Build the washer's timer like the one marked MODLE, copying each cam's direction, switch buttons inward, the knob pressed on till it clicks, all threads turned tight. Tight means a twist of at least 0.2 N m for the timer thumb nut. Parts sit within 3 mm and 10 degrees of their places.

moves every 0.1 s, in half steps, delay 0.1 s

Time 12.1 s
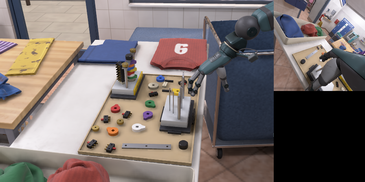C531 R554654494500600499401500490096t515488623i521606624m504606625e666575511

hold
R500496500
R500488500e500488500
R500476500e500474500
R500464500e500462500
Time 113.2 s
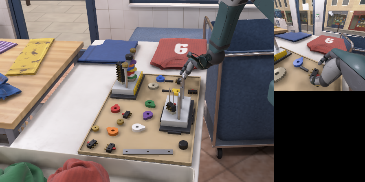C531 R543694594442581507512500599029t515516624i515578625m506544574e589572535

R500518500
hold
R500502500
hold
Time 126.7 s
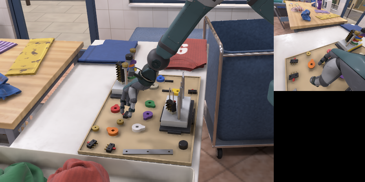C531 R479678501472584453456533584029t515516624i515577625m507544574e564559488

R389544449482522493500
R404538458486516493500
R428528469491510495500
R455516480496506500500
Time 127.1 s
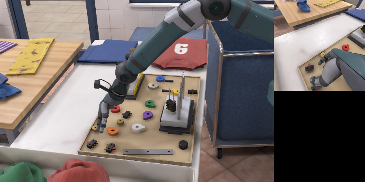C531 R456687490470578445472547583029t515516624i515577625m507544574e551578484

R478508490
R492502497
hold
R498500501500500500500
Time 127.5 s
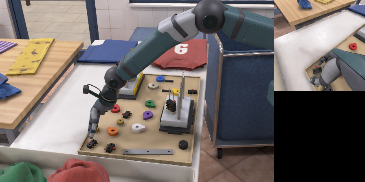C531 R450689488469577444474549583029t515516624i515577625m507544574e548585483

hold
hold
hold
R502518499
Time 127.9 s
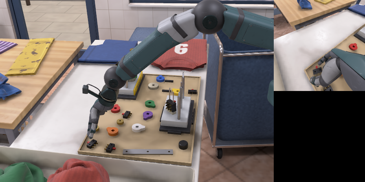C531 R449689488469577444474549583029t515516624i515577625m507544574e548585483

R501534502
R501532502
R500516500
R502506499
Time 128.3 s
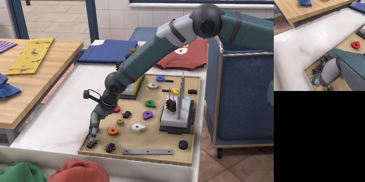C531 R449694488469577445474549583029t515516624i515577625m507544574e547588483

R502504499
R513502495
R526500489
R533500486
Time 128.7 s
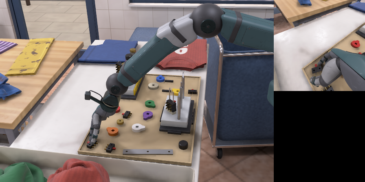C531 R451695487469577444474549583029t515516624i515577625m507544574e547588483

R529500488500498500500
R518500492
R506496498
R497482499
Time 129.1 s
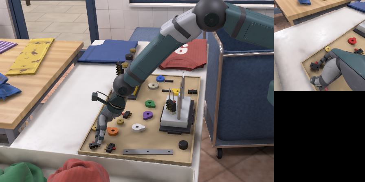C531 R456695485469577444473549583029t515516624i515577625m507544574e549583482

R492466501504492500500
R490470502517464504500
R490486502534434507500
R488498498543416508500
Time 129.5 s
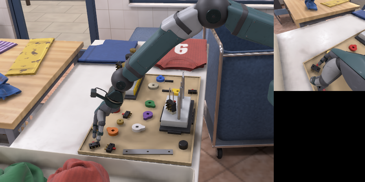C531 R455690485478581446458542581029t515516624i515577625m507544574e550581482

R489500494550412509500
R491498493552410510500
R494498492554412510500
R494500492556412509500
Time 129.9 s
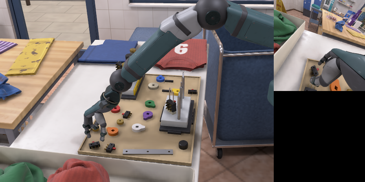C531 R454690486499596472413513548029t515516624i515577625m507544574e549581481

R495502489558414508500
R500502489559418510500
R500502489556424509500
R501504493544442507500
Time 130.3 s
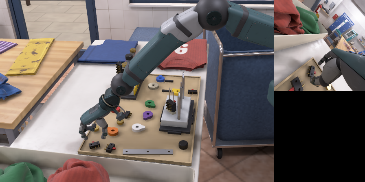C531 R453691485497599514400499491029t515516624i515577625m507544574e549581479

R500504496532460504500
R501502497519478503500
R499500498507490501500
hold
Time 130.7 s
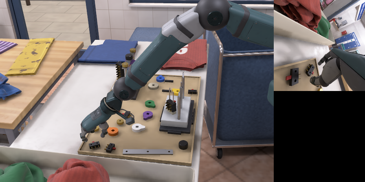C531 R453691485488594532406500466029t515516624i515577625m507544574e549580477

R500500500500500500500
hold
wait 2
R497516497497504499500
R494532496493506499500
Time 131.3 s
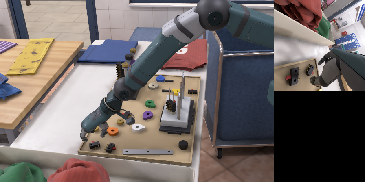C531 R453691485488594532406500465029t515516624i515577625m507544574e549580477

R494536496495506498500
R497530499
R500518500
R502510499
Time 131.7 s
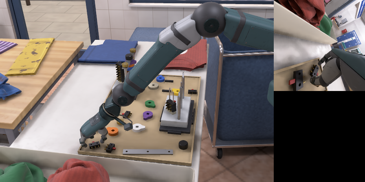C531 R452697485491595529405500469029t515516624i515577625m507544574e547586477

hold
R500502500i500501500
R500502500
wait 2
Rt500505500i500496500
hold
Ri500495500
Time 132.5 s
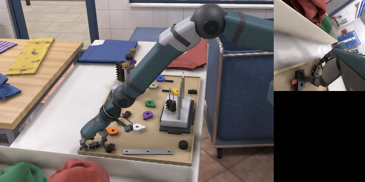C531 R452698485490595529405500469029t515516624i515577625m507544574e547586477

Rt500504500i500495500
Rt500504500i500495500
Rt501504500i501495500
Rt501505500i501495500
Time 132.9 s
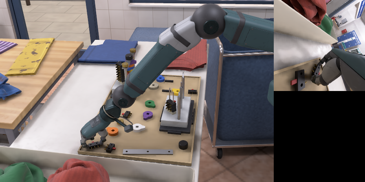C531 R452698484490595529405500469022t514521624i515573626m507544574e547586477

Rt501505500i501494500
Rt501503499i501496499
Ri501495499m500500498
Rt501505499i501493499m500500497
hold
R501502502492510497500t500505500m500500497
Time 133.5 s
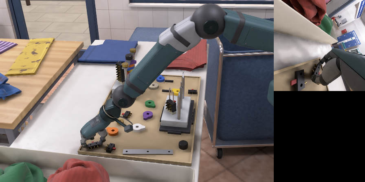C531 R452698484490595529405500469021t515522624i515572626m507544572e547586477

R500502504478530494500
R499502507465546493500
R498502510458556494500
R500502511456560499500
